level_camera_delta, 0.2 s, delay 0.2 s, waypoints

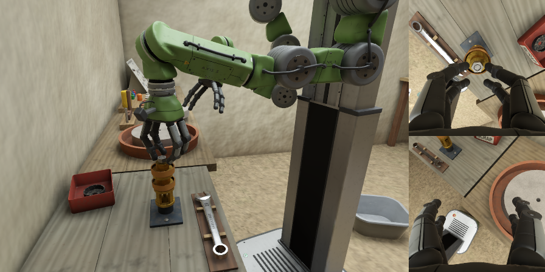R -9 241 937, -29 82 -49, -78 9 62, 126, tips 18 -74 147, 18 74 147, -18 74 147, -18 -74 147. L -96 266 573, 0 100 0, -88 0 47, 27, tips 18 21 146, 18 -22 147, -18 -21 147, -18 22 146. Base. Camera 425, 0 36 93, 100 1 0

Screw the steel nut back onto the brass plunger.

R500500500 L484500500500394500499t500500500i500500500m500500500r500500500 B500500500
